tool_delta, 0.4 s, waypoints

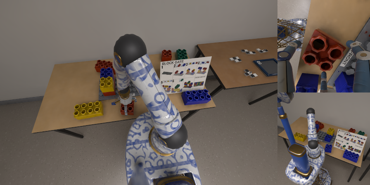R -90 776 337, 0 100 0, 3 0 100, 132, tips 0 -74 147, 64 37 147, -63 37 147. Base. Head -8 60. Camera 859, 0 87 50, 100 0 0

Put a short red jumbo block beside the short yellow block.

R500500533500500500489t500504500i495497500m507496500
